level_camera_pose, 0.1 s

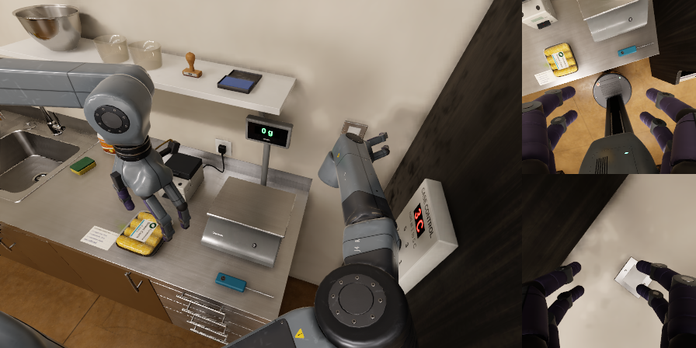R 394 521 708, 62 23 75, -69 61 38, 89, tips 22 -54 176, 22 54 176, -22 57 176, -22 -54 176. L -210 483 363, -1 100 0, 81 0 -59, 115, tips 22 70 176, 22 -65 176, -22 -65 176, -22 65 176. Camera 938, 4 69 72, 100 -6 0
R598630427562523575431561538089t500500500i500500500m500500500r500500500 L448621341499600500581500441115t500500500i500500500m500500500r500500500

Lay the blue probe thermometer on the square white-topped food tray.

R597631422562524574431561538089m500497500 L454633343500600500570500429099t500492500i500511500m500511500r500489500
